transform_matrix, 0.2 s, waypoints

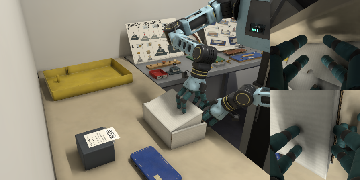R 473 -68 110, 25 -4 -97, -95 18 -26, 48, tips 18 -30 130, 19 34 131, -19 34 131, -19 -30 131. L 400 -59 39, 21 -68 -71, 78 55 -30, 22, tips 19 19 131, 19 -19 131, -19 -19 131, -19 19 131. Base. Camera 1096 487 607, -50 -74 -45, -82 57 -3
right matrix: -0.186 -0.950 0.253 0.473 -0.983 0.181 -0.041 -0.068 -0.007 -0.256 -0.967 0.110; gripper: 0.048; thumb: 0.018 -0.030 0.130; index: 0.019 0.034 0.131; middle: -0.019 0.034 0.131; ring: -0.019 -0.030 0.131
left matrix: -0.588 0.782 0.207 0.400 0.490 0.548 -0.678 -0.059 -0.644 -0.297 -0.706 0.039; gripper: 0.022; thumb: 0.019 0.019 0.131; index: 0.019 -0.019 0.131; middle: -0.019 -0.019 0.131; ring: -0.019 0.019 0.131
base: 0.000 0.000 0.000

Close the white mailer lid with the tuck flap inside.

right matrix: -0.178 -0.977 0.121 0.467 -0.984 0.177 -0.017 -0.068 -0.005 -0.122 -0.993 0.098; gripper: 0.051; thumb: 0.018 -0.031 0.131; index: 0.019 0.036 0.131; middle: -0.019 0.036 0.131; ring: -0.019 -0.031 0.131
left matrix: -0.588 0.782 0.207 0.399 0.490 0.548 -0.678 -0.059 -0.644 -0.297 -0.705 0.039; gripper: 0.023; thumb: 0.019 0.020 0.132; index: 0.019 -0.020 0.131; middle: -0.019 -0.018 0.131; ring: -0.019 0.018 0.131
